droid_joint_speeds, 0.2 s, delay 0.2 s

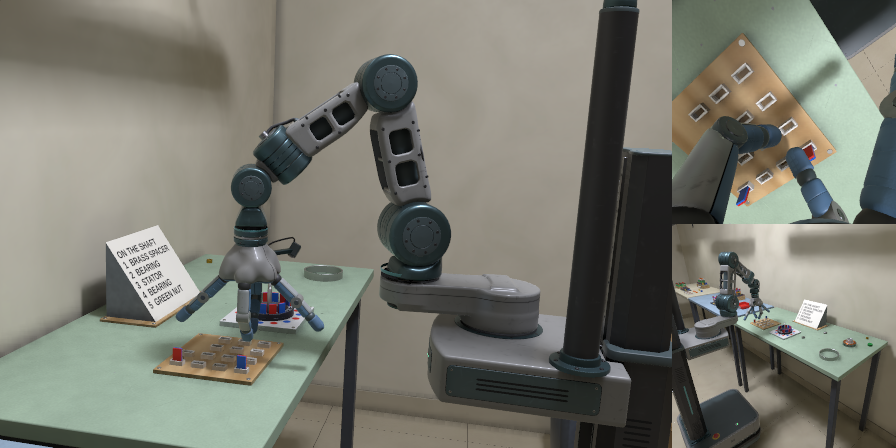R joints -8 -14 7 129 3 44 -78, 496 122 72, 0 -4 -100, -14 99 -4, 14, tips 0 -17 157, 124 0 138, 0 16 158, -125 0 138. Torso joints 568. Base. Camera 106 1176 456, 22 -96 -16, -97 -23 5

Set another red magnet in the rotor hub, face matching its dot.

[-0.09, -0.01, 0.20, 0.01, -0.02, -0.22, 0.18, 0.91, 0.000, 0.000, 0.000, 0.000, 0.000, 0.000, 0.000, 0.000, 0.000, 0.000, 0.000, 0.000, 0.000, 0.000, 0.000, 0.00]
